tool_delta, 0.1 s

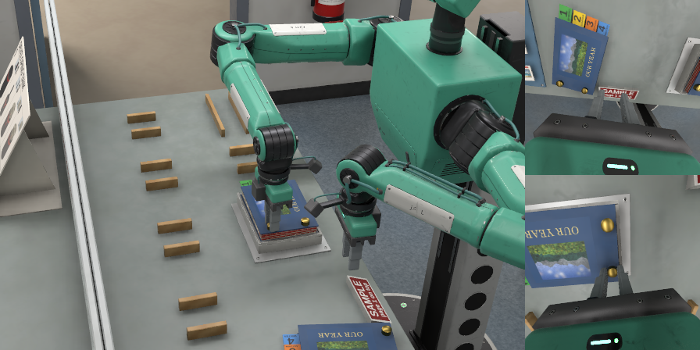R 53 1097 1415, 1 100 -1, 35 -1 -94, 19. L 201 1010 1198, 0 100 0, -20 0 98, 30. Base. Camera 1170, 2 57 82, 100 -3 0

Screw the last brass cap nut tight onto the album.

R499499501501500559481 L500500500 B500500500
